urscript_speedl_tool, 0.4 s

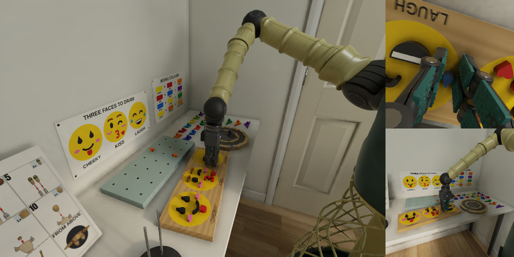R 83 465 655, -1 100 -1, -28 -1 -96, 19. Base. Camera 510, 0 43 90, 100 0 0

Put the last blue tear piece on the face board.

speedl(in_tool([0.001, 0.001, -0.019, 0.00, 0.00, 0.00]), a=5)
rq_move(191)
set_base([0.000, 0.000, 0.000])
